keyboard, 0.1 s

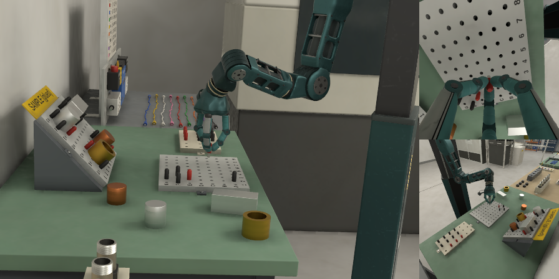R 24 406 1555, -1 100 0, 73 1 -68, 6, tips 0 -10 151, 10 6 151, -10 6 151. Base. Camera 499, 1 24 97, 100 -6 0

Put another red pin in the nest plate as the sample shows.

> d3 f9 s11 z8
